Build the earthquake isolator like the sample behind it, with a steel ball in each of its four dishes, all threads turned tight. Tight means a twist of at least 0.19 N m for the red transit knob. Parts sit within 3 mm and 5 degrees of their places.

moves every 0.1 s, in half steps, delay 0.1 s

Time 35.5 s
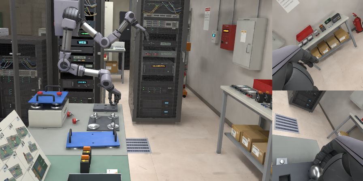C514 R460656795500600500558500581028t515525624i522568625m505568625r489540566l473537559e372581774 L510540895500600500401500485096t515512623i526395624m505394625r484394622l460398603e435548871

Rt501507498i500497499m500498499
Rt502523492i499488496m500491495r500500498l500500498
Rt504536485i498480494m500483492r500500497
R500496500t504538483i498479493m500481491r500500497l500500497
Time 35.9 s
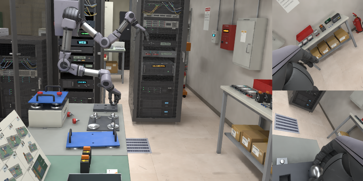C514 R460656795500600500558500581025t515528624i522567625m505567625r489540564l473537558e372581774 L510540895500600500401500485096t515512623i526395624m505394625r484394622l460398603e435548871

R501480498i498478493m500480492r500500497
R499462496m500480491r500500497l500500498
R496444478r500500497l500500498
R492436458502504501500i498479492r500501497l500500498
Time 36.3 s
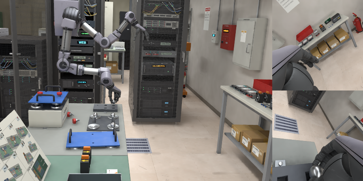C514 R460651794501600500558500581024t514528624i522566625m505567625r489540560l473537555e371581774 L510540895500600500401500485096t515512623i526395624m505394625r484394622l460398603e435548871

R488448430502508501500
R483474411499510502500t506536484i498480493m500481492r500501498l500501498
R481492403499510502500
R480498398500510500500
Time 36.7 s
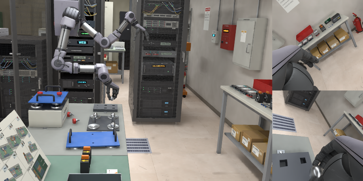C514 R457642778500600500563500578024t514528624i522566625m505567625r488541557l473538553e366578757 L510540895500600500401500485096t515512623i526395624m505394625r484394622l460398603e435548871

R480500394501510498500t506535485i498481493m500482492r500501499l500501499
R481500396500510500500t505534485
R481502396500510500500r500501499l500501499
R480502398500512500500r500501499l500501499
